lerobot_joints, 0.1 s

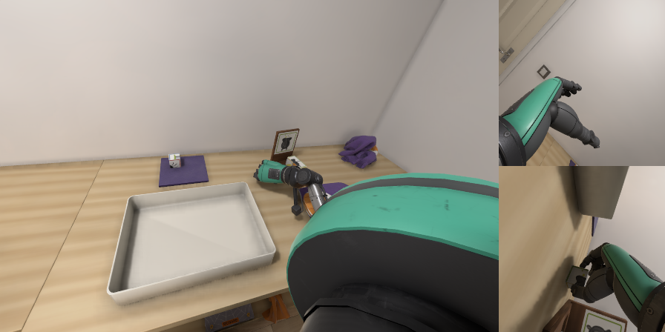R joints -6 17 46 109 56 -54 -102, 430 -574 827, 53 -63 -57, 77 64 0, 22, tips 15 21 124, 15 73 125, 6 43 73, -10 40 65, -21 39 59. L joints 58 50 -5 108 84 -46 76, 555 212 1337, 27 -96 3, -94 -28 -19, 96, tips 15 12 123, 21 -106 124, 4 -106 125, -13 -107 122, -28 -104 102. Torso joints 222. Base. Head -48 31. Camera 127 -67 1287, 49 -64 -59, -74 -66 11
{"right_j1.pos": -6.2, "right_j2.pos": 16.9, "right_j3.pos": 46.4, "right_j4.pos": 109.0, "right_j5.pos": 55.8, "right_j6.pos": -53.7, "right_j7.pos": -101.7, "right_grip.pos": 23, "right_thumb_x.pos": 15.2, "right_thumb_y.pos": 20.9, "right_thumb_z.pos": 124.3, "right_index_x.pos": 15.3, "right_index_y.pos": 72.9, "right_index_z.pos": 125.2, "right_middle_x.pos": 6.2, "right_middle_y.pos": 43.5, "right_middle_z.pos": 73.3, "right_ring_x.pos": -9.7, "right_ring_y.pos": 40.2, "right_ring_z.pos": 65.2, "right_little_x.pos": -21.2, "right_little_y.pos": 38.9, "right_little_z.pos": 58.8, "left_j1.pos": 58.2, "left_j2.pos": 50.5, "left_j3.pos": -5.1, "left_j4.pos": 107.7, "left_j5.pos": 84.0, "left_j6.pos": -46.2, "left_j7.pos": 75.6, "left_grip.pos": 100, "left_thumb_x.pos": 15.1, "left_thumb_y.pos": 12.0, "left_thumb_z.pos": 123.1, "left_index_x.pos": 21.1, "left_index_y.pos": -105.6, "left_index_z.pos": 124.2, "left_middle_x.pos": 4.0, "left_middle_y.pos": -106.2, "left_middle_z.pos": 125.3, "left_ring_x.pos": -12.6, "left_ring_y.pos": -106.9, "left_ring_z.pos": 121.5, "left_little_x.pos": -28.1, "left_little_y.pos": -104.4, "left_little_z.pos": 102.2, "t1.pos": 221.8, "forward.pos": 0.0, "left.pos": 0.0, "turn_left.pos": 0.0, "pan.pos": -48.3, "tilt.pos": 30.6}

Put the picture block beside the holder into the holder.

{"right_j1.pos": -6.2, "right_j2.pos": 17.0, "right_j3.pos": 46.3, "right_j4.pos": 108.9, "right_j5.pos": 55.8, "right_j6.pos": -53.8, "right_j7.pos": -101.6, "right_grip.pos": 7, "right_thumb_x.pos": 16.1, "right_thumb_y.pos": 32.0, "right_thumb_z.pos": 122.0, "right_index_x.pos": 16.7, "right_index_y.pos": 61.5, "right_index_z.pos": 122.9, "right_middle_x.pos": 6.2, "right_middle_y.pos": 43.2, "right_middle_z.pos": 72.0, "right_ring_x.pos": -10.1, "right_ring_y.pos": 40.6, "right_ring_z.pos": 63.9, "right_little_x.pos": -21.3, "right_little_y.pos": 39.4, "right_little_z.pos": 57.9, "left_j1.pos": 58.3, "left_j2.pos": 50.4, "left_j3.pos": -5.2, "left_j4.pos": 107.7, "left_j5.pos": 84.0, "left_j6.pos": -46.2, "left_j7.pos": 75.6, "left_grip.pos": 100, "left_thumb_x.pos": 15.1, "left_thumb_y.pos": 12.0, "left_thumb_z.pos": 123.1, "left_index_x.pos": 21.1, "left_index_y.pos": -105.6, "left_index_z.pos": 124.2, "left_middle_x.pos": 4.0, "left_middle_y.pos": -106.2, "left_middle_z.pos": 125.3, "left_ring_x.pos": -12.6, "left_ring_y.pos": -106.9, "left_ring_z.pos": 121.5, "left_little_x.pos": -28.1, "left_little_y.pos": -104.4, "left_little_z.pos": 102.2, "t1.pos": 221.8, "forward.pos": -0.1, "left.pos": 0.3, "turn_left.pos": 0.0, "pan.pos": -48.3, "tilt.pos": 30.6}
